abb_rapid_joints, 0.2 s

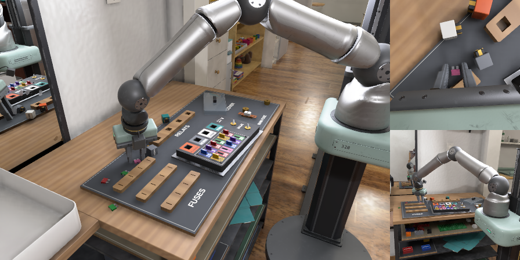R joints 66 61 24 72 -45 54 -78, 394 -557 24, -16 -21 -97, -79 61 0, 26. Torso joints 481. Base. Camera 948 -71 521, -77 -41 -49, -47 88 0
MoveAbsJ [66.0,61.2,23.6,71.9,-45.2,53.6,-78.1], vmax, fine, tool0;
g_MoveTo 25.9;
Set_torso [480.9];
Set_base [0.0,0.0,0.0];

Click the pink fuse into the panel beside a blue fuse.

MoveAbsJ [66.0,61.3,23.6,71.9,-45.2,53.5,-78.0], vmax, fine, tool0;
Set_base [-0.1,0.0,0.0];
